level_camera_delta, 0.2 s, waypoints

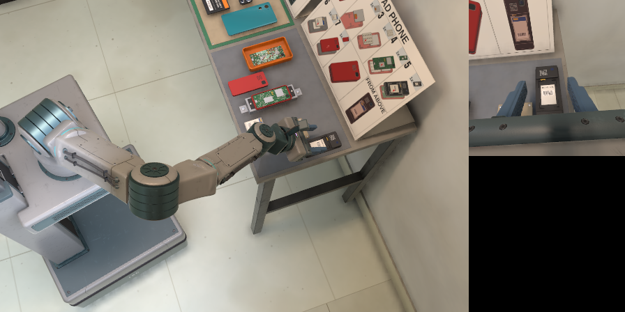R 244 1330 557, 76 59 27, 33 0 -94, 59. Base. Camera 1397, 1 93 36, 100 -1 0

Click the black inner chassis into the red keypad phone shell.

R520544508500501498500 B500500500
